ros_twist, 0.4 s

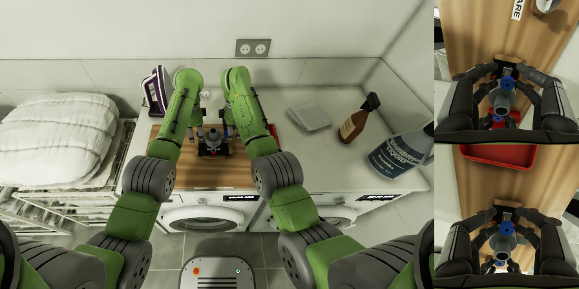R 603 -58 127, 0 0 -100, -98 -20 0, 32, tips 18 -24 146, 18 23 146, -18 23 146, -18 -23 146. L 593 88 127, 0 0 -100, 98 20 0, 31, tips 18 24 146, 18 -24 147, -18 -24 147, -18 24 146. Base. Head 0 54. Camera 108 0 737, 58 0 -82, 0 -100 0

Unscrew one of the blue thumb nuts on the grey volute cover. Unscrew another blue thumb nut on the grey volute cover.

right_twist: {linear: {x: -0.034, y: 0.010, z: 0.001}, angular: {x: 0.00, y: -0.01, z: -2.17}}
right_gripper: {position: 0.023}
right_thumb: {thumb_x: 0.000, thumb_y: 0.008, thumb_z: 0.003}
right_index: {index_x: 0.000, index_y: -0.006, index_z: 0.004}
right_middle: {middle_x: 0.000, middle_y: -0.007, middle_z: 0.004}
right_ring: {ring_x: 0.000, ring_y: 0.007, ring_z: 0.004}
left_twist: {linear: {x: 0.035, y: -0.012, z: 0.001}, angular: {x: 0.00, y: 0.00, z: -2.16}}
left_gripper: {position: 0.018}
left_thumb: {thumb_x: 0.000, thumb_y: -0.016, thumb_z: -0.004}
left_index: {index_x: 0.000, index_y: 0.023, index_z: -0.007}
left_middle: {middle_x: 0.000, middle_y: 0.024, middle_z: -0.007}
left_ring: {ring_x: 0.000, ring_y: -0.023, ring_z: -0.006}
cmd_vel: {linear: {x: 0.000, y: 0.000}, angular: {z: 0.000}}
head: {pan: 0.00, tilt: 0.00}
